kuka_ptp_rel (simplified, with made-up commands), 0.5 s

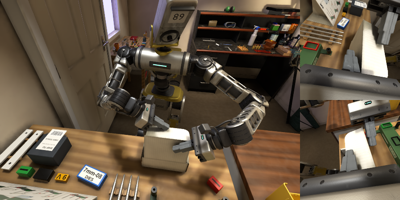R joints 56 5 -38 90 82 -86 144, 433 107 209, -14 81 -57, 99 17 0, 0. L joints 62 55 -54 92 -62 67 -55, 499 164 177, 14 -81 -57, -99 -17 0, 0. Torso joints 381. Base. Camera 826 149 641, -76 -21 -61, -28 96 2

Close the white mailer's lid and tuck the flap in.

R: PTP_REL {A1 -9.98, A2 4.59, A3 -4.46, A4 18.32, A5 -12.96, A6 7.39, A7 7.09}
L: PTP_REL {A1 -2.59, A2 3.95, A3 0.32, A4 9.00, A5 -0.39, A6 -3.76, A7 3.43}
